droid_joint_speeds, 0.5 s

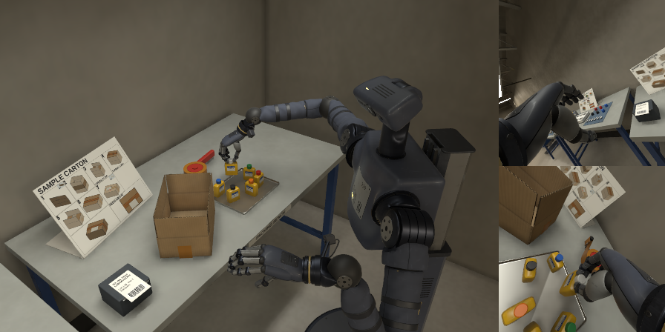R joints 19 86 -24 92 83 -48 5, 512 -539 147, 0 0 -100, 100 0 0, 14, tips 15 33 124, 21 61 125, 4 63 125, -13 56 122, -27 58 109. L joints 10 36 30 143 52 -70 9, 467 311 363, 73 -16 -66, -65 14 -75, 72, tips 15 -3 125, 21 -90 126, 4 -90 126, -12 -91 122, -27 -91 108. Torso joints 651. Base. Camera 474 991 1088, -2 -84 -54, -100 4 -2

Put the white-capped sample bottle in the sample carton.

[0.80, -0.57, -0.02, 0.05, -0.49, -0.86, 0.18, 1.00, 0.000, 0.000, 0.000, 0.000, 0.000, 0.000, 0.000, 0.000, 0.000, 0.000, 0.000, 0.000, 0.000, 0.000, 0.000, 0.00, 0.00, 0.01, 0.00, 0.01, 0.00, 0.00, 0.24, 0.000, 0.000, 0.000, 0.000, 0.000, 0.000, 0.000, 0.000, 0.000, 0.000, 0.000, 0.000, 0.000, 0.000, 0.000, 0.000, 0.000, 0.000, 0.000]
